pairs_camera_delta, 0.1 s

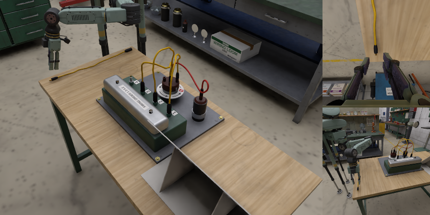R -558 -221 1383, -23 82 53, 59 55 -59, 36. Base. Camera 864, 1 -74 -67

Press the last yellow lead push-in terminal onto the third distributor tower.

position x=-6 y=+17 z=+16 rotation rx=-0.8 ry=-1.2 rz=-0.2 | base forward=+0 left=+0 turn_left=+0.0
